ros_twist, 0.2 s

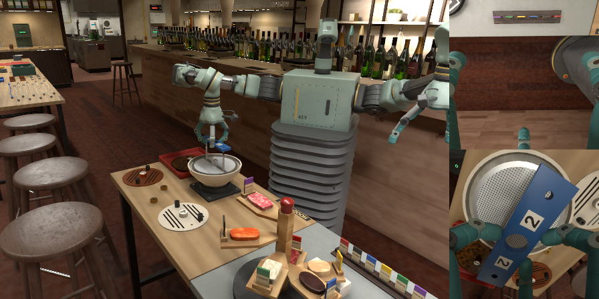R 387 -302 975, 0 0 -100, 88 -48 0, 45, tips 0 -35 136, 23 16 134, -23 16 133. L 527 363 1141, 0 0 -100, 0 -100 0, 142, tips 0 82 147, 71 -41 147, -71 -41 147. Base. Camera 1375 259 1411, -82 -43 -37, -46 89 0

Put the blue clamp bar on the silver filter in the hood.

right_twist: {linear: {x: -0.001, y: 0.001, z: -0.013}, angular: {x: 0.00, y: 0.00, z: -0.04}}
right_gripper: {position: 0.030}
right_thumb: {thumb_x: 0.000, thumb_y: 0.000, thumb_z: 0.000}
right_index: {index_x: 0.000, index_y: 0.000, index_z: 0.000}
right_middle: {middle_x: 0.000, middle_y: 0.000, middle_z: 0.000}
left_twist: {linear: {x: 0.000, y: 0.000, z: 0.000}, angular: {x: 0.00, y: 0.00, z: 0.00}}
left_gripper: {position: 0.142}
left_thumb: {thumb_x: 0.000, thumb_y: 0.000, thumb_z: 0.000}
left_index: {index_x: 0.000, index_y: 0.000, index_z: 0.000}
left_middle: {middle_x: 0.000, middle_y: 0.000, middle_z: 0.000}
cmd_vel: {linear: {x: 0.000, y: 0.000}, angular: {z: 0.00}}
